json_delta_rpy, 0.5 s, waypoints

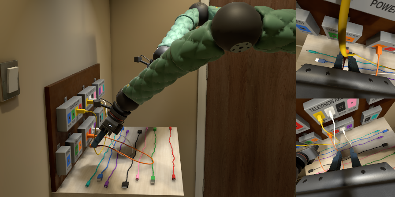R 870 -52 1036, 59 -10 -80, -16 -99 0, 27. L 997 129 900, 60 -1 -80, -2 -100 0, 16. Base. Camera 760 1258 1300, 4 -98 -20, -100 -4 0

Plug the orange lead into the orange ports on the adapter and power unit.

{"right": {"position": {"x": -0.5, "y": -0.8, "z": 0.2}, "rotation": {"roll": -0.2, "pitch": 0.0, "yaw": -0.2}}, "left": {"position": {"x": 2.2, "y": 0.4, "z": 0.5}, "grip": 0.00}, "base": {"forward": -0.1, "left": 0.0, "turn_left": 0.0}}
